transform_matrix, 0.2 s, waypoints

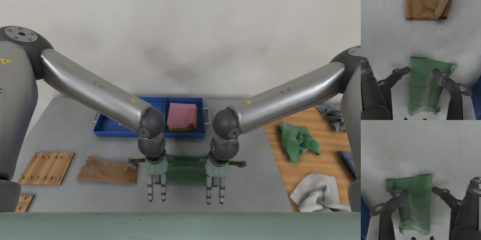R 309 -123 52, -3 -1 -100, -100 1 3, 47, tips 0 -34 145, 23 101 131, 0 31 146, -23 103 129. L 318 80 49, -3 0 -100, 100 -2 -3, 47, tips 0 34 145, 23 -103 129, 0 -31 146, -23 -101 130. Base. Head 0 54. Camera 128 -1 671, 58 0 -81, 0 -100 0
right matrix: -0.011 -1.000 -0.027 0.309 -1.000 0.011 -0.006 -0.123 0.006 0.027 -1.000 0.052; gripper: 0.047; thumb: 0.000 -0.034 0.145; index: 0.023 0.101 0.131; middle: 0.000 0.031 0.146; ring: -0.023 0.103 0.129
left matrix: 0.018 0.999 -0.029 0.318 1.000 -0.018 0.004 0.080 0.004 -0.029 -1.000 0.049; gripper: 0.047; thumb: 0.000 0.034 0.145; index: 0.023 -0.103 0.129; middle: 0.000 -0.031 0.146; ring: -0.023 -0.101 0.130
base: 0.000 0.000 0.000
head: -0.001 0.949

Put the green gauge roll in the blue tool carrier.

right matrix: -0.023 -0.999 -0.026 0.311 -1.000 0.023 -0.006 -0.124 0.006 0.026 -1.000 0.042; gripper: 0.034; thumb: 0.000 -0.030 0.144; index: 0.023 0.101 0.130; middle: 0.000 0.025 0.145; ring: -0.023 0.101 0.131
left matrix: 0.040 0.999 -0.035 0.319 0.999 -0.040 0.005 0.076 0.003 -0.035 -0.999 0.039; gripper: 0.034; thumb: 0.000 0.030 0.144; index: 0.023 -0.101 0.131; middle: 0.000 -0.025 0.145
base: 0.001 0.000 0.000
head: -0.003 0.949
